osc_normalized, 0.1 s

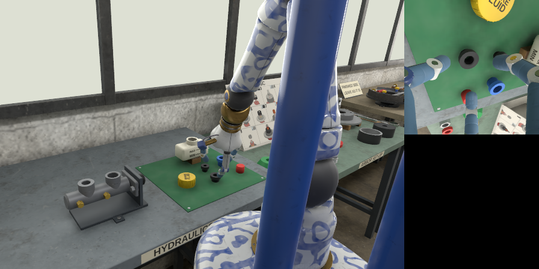R 425 -18 891, 35 -2 -94, 90 -26 35, 62, tips 0 -39 146, 34 19 146, -34 19 146. Camera -314 388 1315, 84 -39 -37, -40 -91 5

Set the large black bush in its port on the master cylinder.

[0.016, 0.004, -0.041, 0.001, 0.106, -0.001, 0.15, 0.000, 0.014, 0.000, -0.008, -0.001, 0.000, 0.008, -0.001, 0.000]
